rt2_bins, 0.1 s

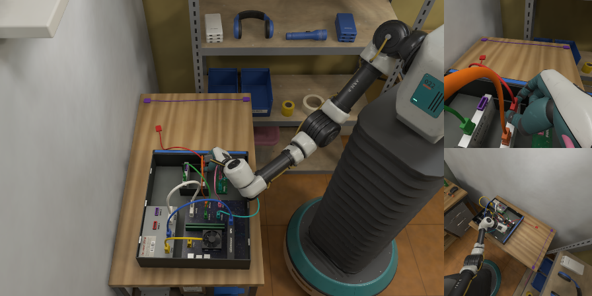R 532 -416 96, 40 -43 -81, -69 -72 4, 6, tips 20 33 123, 15 65 125, 7 45 63, -10 43 56, -22 42 51. Base. Camera 941 209 1215, -36 -47 -81, -79 62 0

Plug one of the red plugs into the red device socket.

0 128 128 128 128 128 128 255 128 128 128 128 128 128 128 128 128 128 128 128 128 128 128 128 128 128
